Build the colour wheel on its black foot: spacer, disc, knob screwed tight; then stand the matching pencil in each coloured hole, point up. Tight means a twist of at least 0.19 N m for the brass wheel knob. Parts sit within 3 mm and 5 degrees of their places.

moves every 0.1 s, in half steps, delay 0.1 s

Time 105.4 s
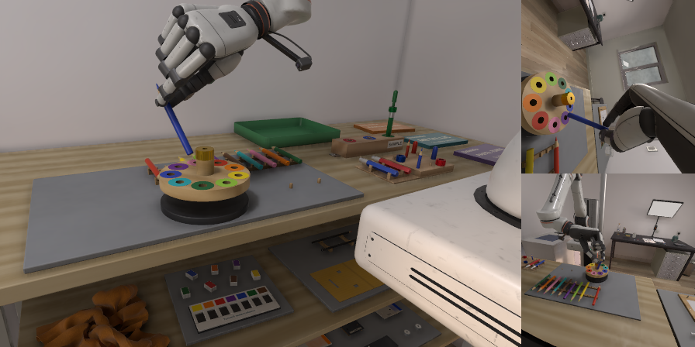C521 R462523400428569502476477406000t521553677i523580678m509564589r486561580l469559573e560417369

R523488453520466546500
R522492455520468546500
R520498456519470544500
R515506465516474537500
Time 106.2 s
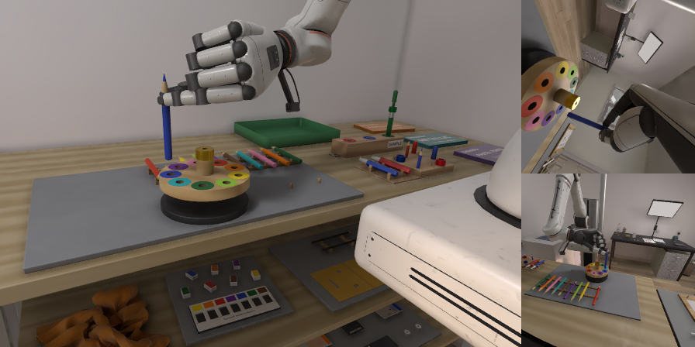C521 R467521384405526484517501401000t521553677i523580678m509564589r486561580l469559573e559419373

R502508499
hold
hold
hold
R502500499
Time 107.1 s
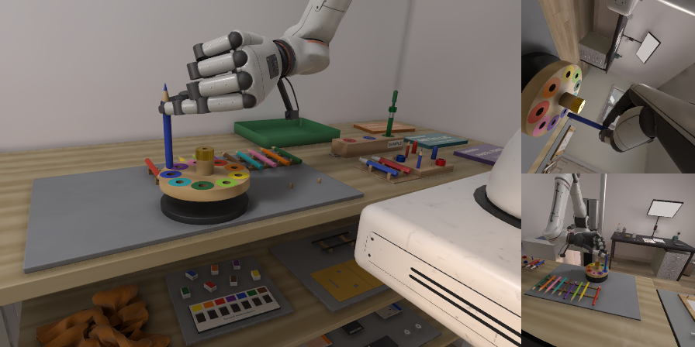C521 R468524384405526482518497402000t522553677i523580678m509564589r486561580l469559573e557422376

R503510501497500499500
R503508501497500499500
R503508501
R502510499
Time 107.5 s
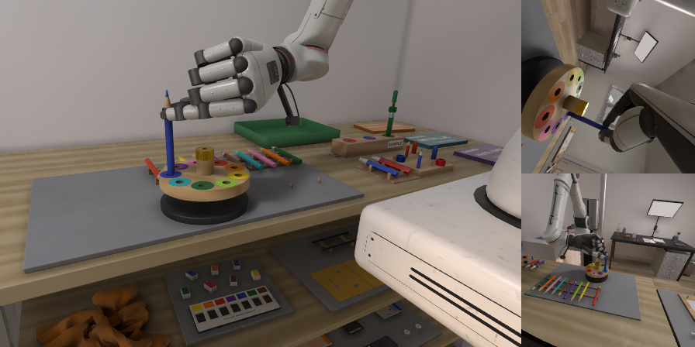C521 R468527385405527482518495402000t522553677i523580678m509564589r486561580l469559573e556423378

R502498499
hold
hold
hold
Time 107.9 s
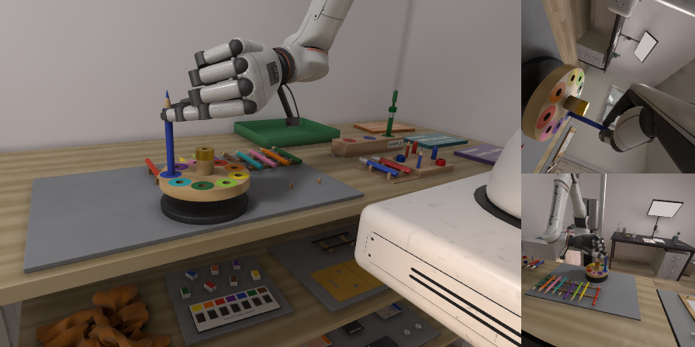C521 R468527385405527482518495402000t522553677i523580678m509564589r486561580l469559573e556423378

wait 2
R503498497
R503496497
R504494498503500501500
R502496499503500503500
R501500497503500503500
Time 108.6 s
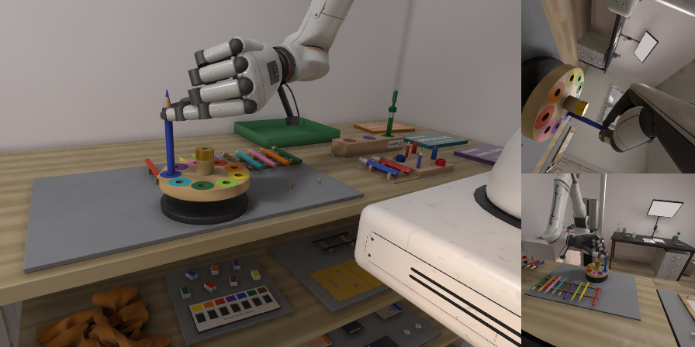C521 R468526385405526482518496402000t522553677i523580678m509564589r486561580l469559573e556422377

R501506497
R504508498
R504508498
R502508499
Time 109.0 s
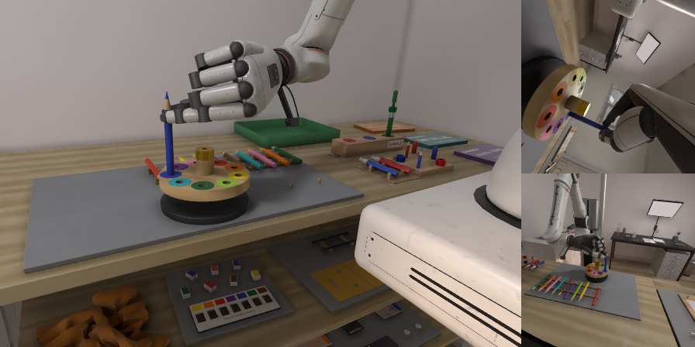C521 R468527384405526482518498402000t522553677i523580678m509564589r486561580l469559573e556423378

R502510499
R502510499
R502508499
R502508499
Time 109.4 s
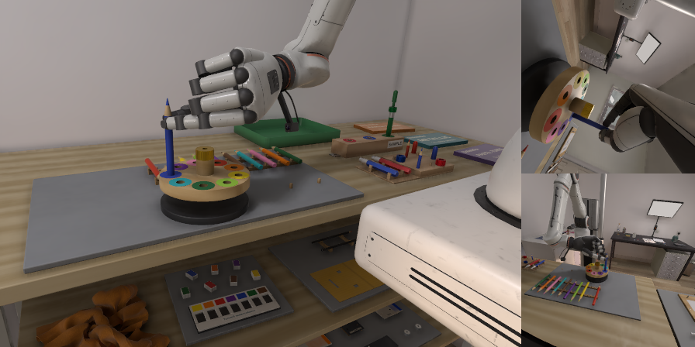C521 R468530384405525482518498402000t522553677i523580678m509564589r486561580l469559573e555424379

R502508499
R502508499
R502508499
R504508498
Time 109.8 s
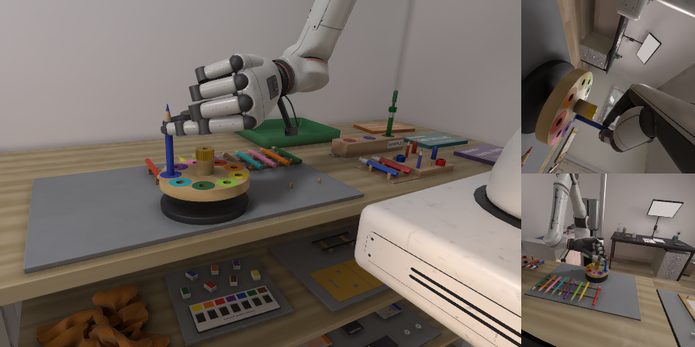C521 R468532384405526482518497402000t522553677i523580678m509564589r486561580l469559573e554425381

R504510498
R502510499
R502508499
R502508499
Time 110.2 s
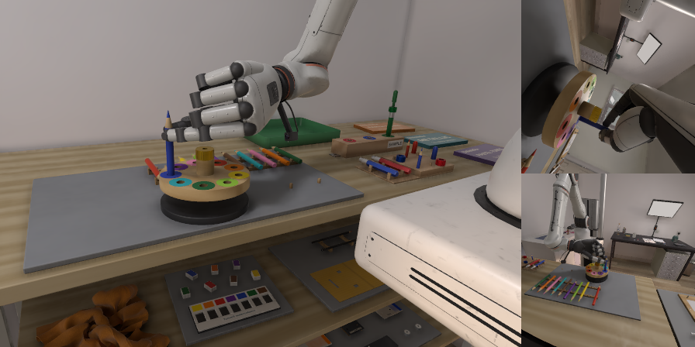C521 R468534384405525482518497402000t522553677i523580678m509564589r486561580l469559573e553427382

R502508499
R502508499
R502508499
R502508499
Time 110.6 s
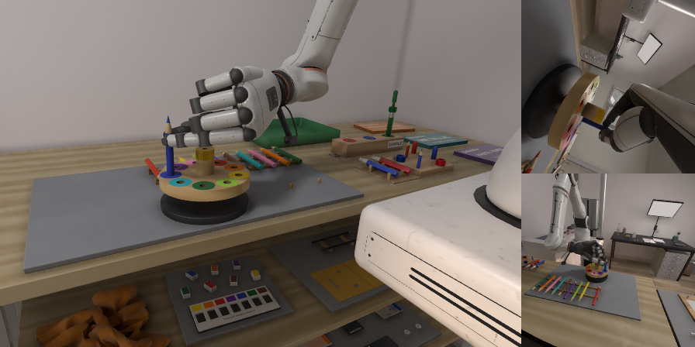C521 R468537384405525482518497402000t522553677i523580678m509564589r486561580l469559573e552428383

R502506499
hold
hold
Rt502510497i501491497
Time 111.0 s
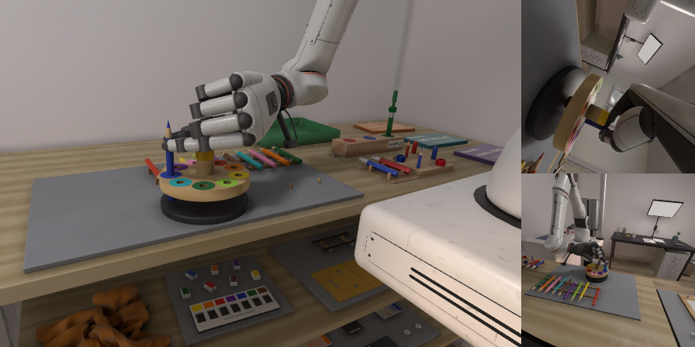C521 R468538384405526482518497402000t522553677i523580678m509564589r486561580l469559573e552429384

Rt501504499i501496499
Rt500499500i500501500
Rt500499500i500501500
Rt500498500i499502500
Rt500498500i499502500
Ri500503500
Rt500498500i500502500m500500503r500499502l500499502
Rm500498507
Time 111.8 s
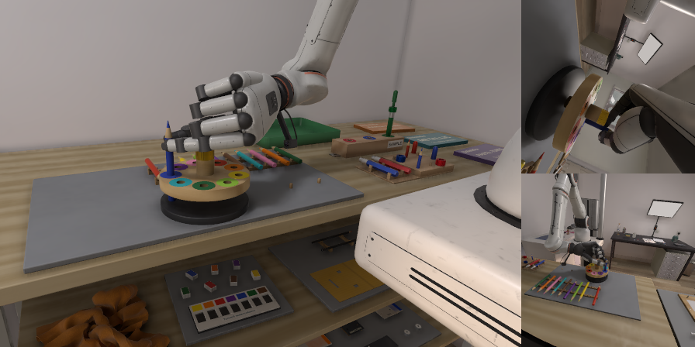C521 R468538384405526482518497402003t521549677i522584678m509564589r486561580l469559573e552429384

Rm500496508r500498508l501497507
Rm499500507r500498506l501498505
Rm499501506
Rm500501506r500500503l500500502
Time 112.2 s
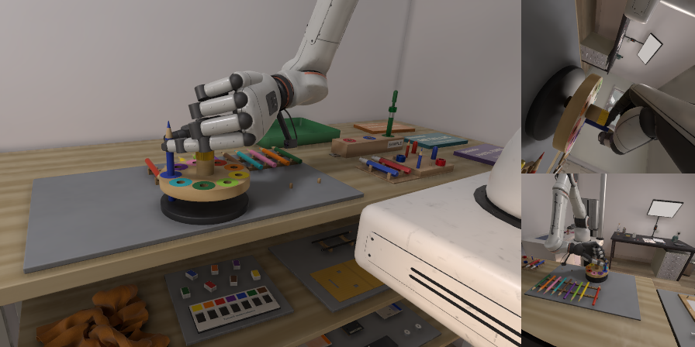C521 R468538384405526482518498402004t521548677i523585678m509562598r486558587l469556579e552429384

R506492499m500500503r500500503l500500502
R512486501m500500503r500500503l500500502
R518478507499504498500m500500503r500500503l501500502
R522474516497510493500r500500503l501500502
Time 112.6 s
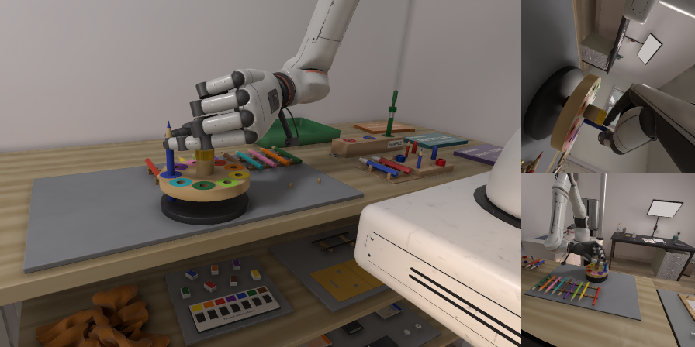C521 R469537385405526482518498402004t521548677i523585678m509562603r486558590l469556581e553428383

R523482532493522484500l501500502
R517494545489534474500r500499502l500500502
R513506553486542469500
R510514559485546465500
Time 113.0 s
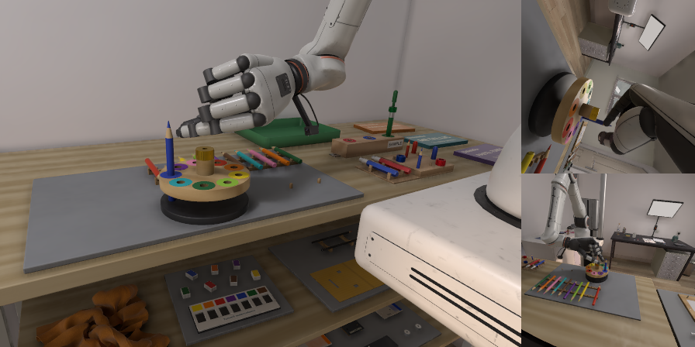C521 R473535394408539499496490401004t521548677i523585678m509562605r486557594l470556584e561421378

R509520561487546464500
R508522562487546464500
R506524563484548463500
R505524566486548463500
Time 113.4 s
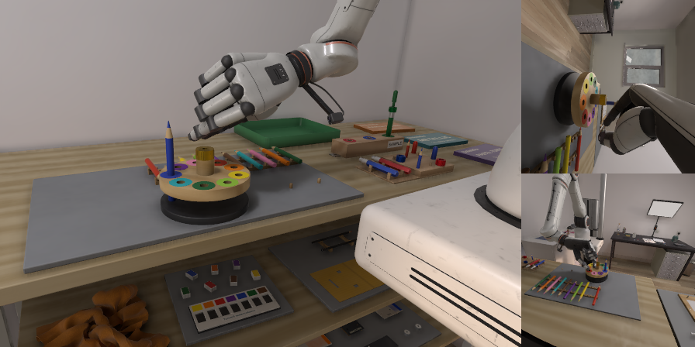C521 R476541409426563522459484410004t521548677i523585678m509562605r486557594l469556584e564418373

R505526566486548463500
R504526564487548464500
R502530565487546464500
R500530561488542468500
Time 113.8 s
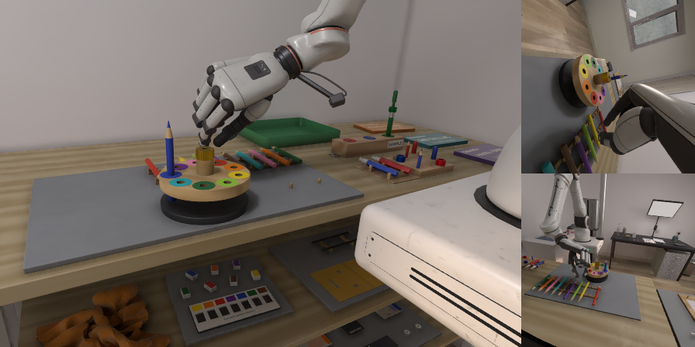C521 R478548422453582534430489429004t521548677i523585678m509562605r486557594l469556584e563417370

R500526546491532475500
R501518528497520484500
R501508513501510493500
hold
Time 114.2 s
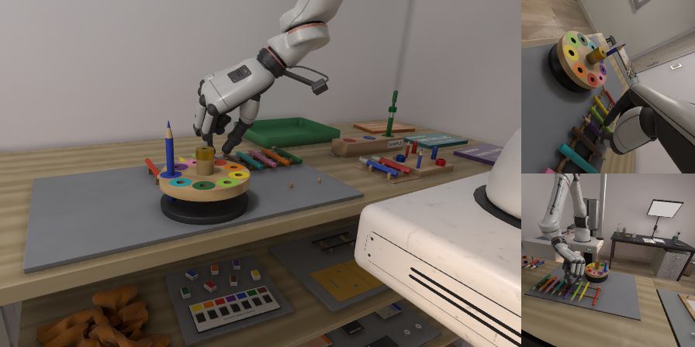C521 R479555433479591535414500449004t521548677i523585678m509562605r486557594l469556584e559419373

hold
hold
R502502499500500500500
R502508499
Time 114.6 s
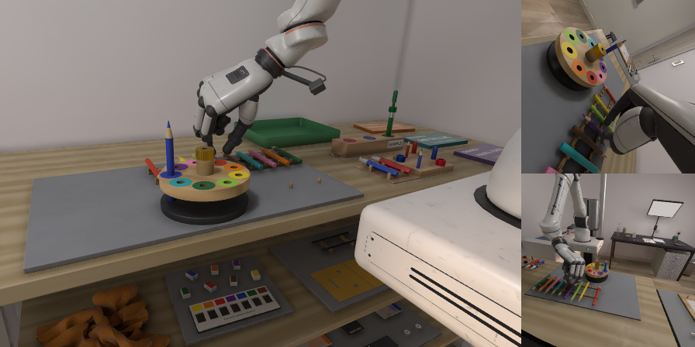C521 R479554433479591536413500450004t521548677i523585678m509562605r486557594l469556584e559419372

R502514499
R502518499
R502518499
R502516499
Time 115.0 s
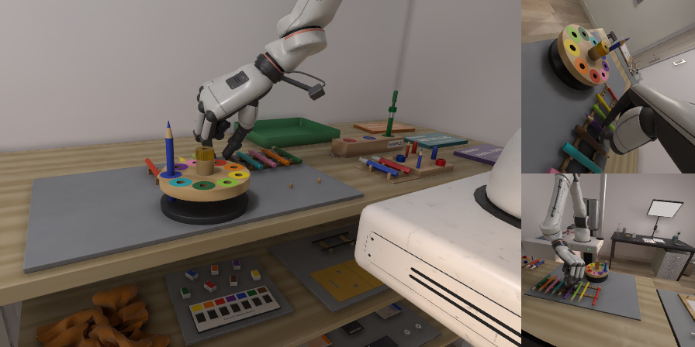C521 R479558433480591536413500450004t521548677i523585678m509562605r486557594l469556584e558420374

R502512499
R501508497
hold
hold
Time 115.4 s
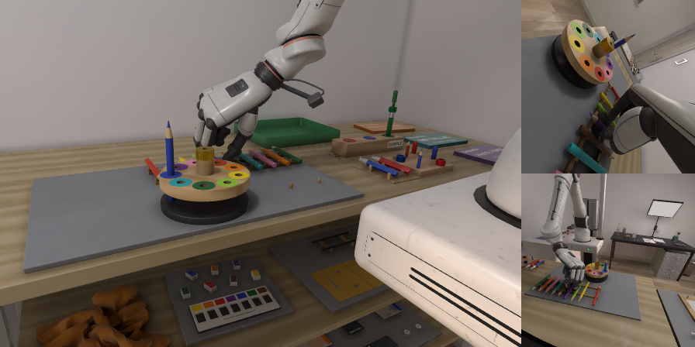C521 R479561433480591536413500450003t521548677i523584678m509562605r486557594l469556584e557421376

R502498499
Ri499502500
hold
Rt500503500i500498500
Rt500505500i500497501
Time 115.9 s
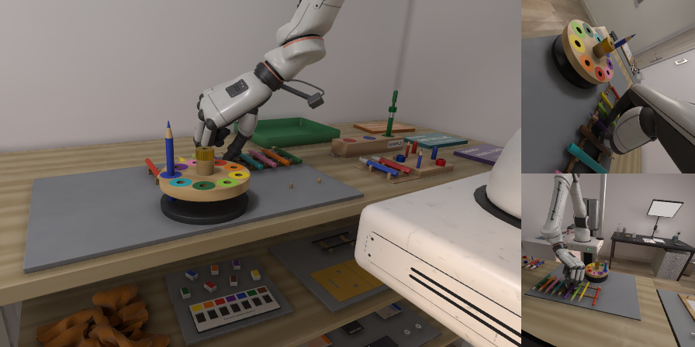C521 R479561433479591536413500450003t521549677i522584678m509562605r486557594l469556584e557421376

Rt500505500i500496500
Rt500502500i501494500
Rt500503499i500496499
Rt500508497i501492497m500500498r499501497l501500498
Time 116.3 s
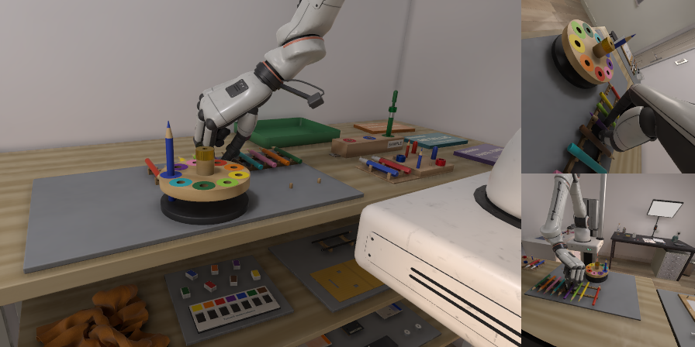C521 R479561433479591536413500450000t521551677i523581679m509562605r486557594l469556584e557421376

Rt501513496i502489496m500499495r500500496l501501496
Rt501514496i502488496r500500496
Rm500500495r500500496l501501496
Rm500500495r500500496l501501497
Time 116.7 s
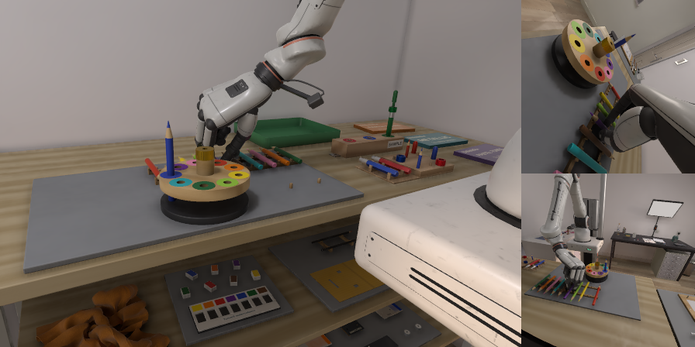C521 R479561433480591536413500450000t521553677i523580678m509562601r486557590l470557581e557421376

Rr500500496l500501497
Rm500500496r500501496l500500497
Rm500500496r500501496l500501497
hold
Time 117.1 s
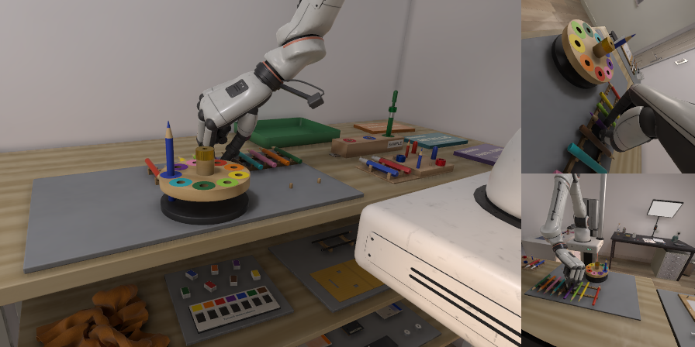C521 R479561433480591536413500450000t521553677i523580678m509562595r486557585l470558576e557421376

R502492499m500500496r499501497l500501497
R501484497498502501500
R499472494493502499500m500501497r499502498l500501498
R498464490486504497500
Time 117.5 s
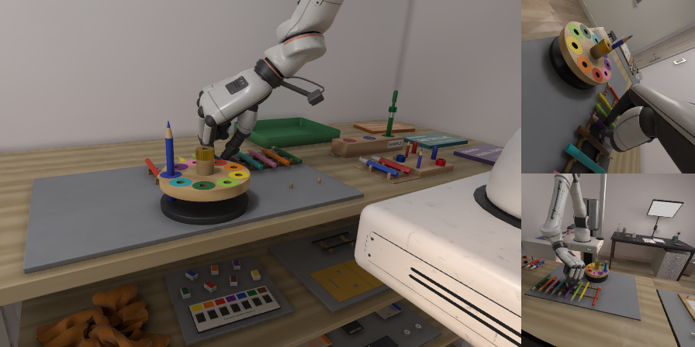C521 R479559433480592535413500451000t521553677i523580678m509562591r486558581l469559573e557421375

R494460485476508495500
R490460478467510495500t502512496i502487496m500501499r500502499
R489462474462512493500
R487462471457514491500
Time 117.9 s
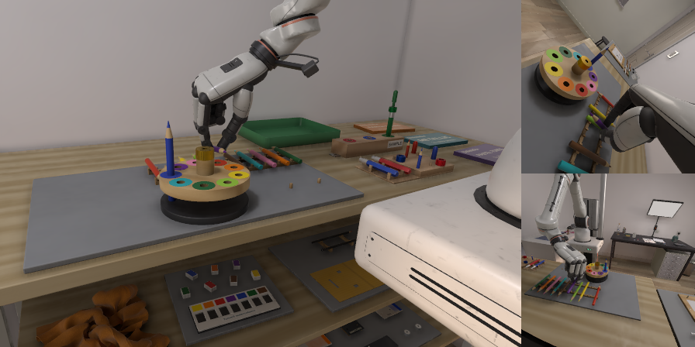C521 R477551428485597517410494457000t521553676i523580678m509564589r486561580l469560572e559419373

R486462467450516491500
R485462465446518491500
R485462465443518490500
R484464463441518491500
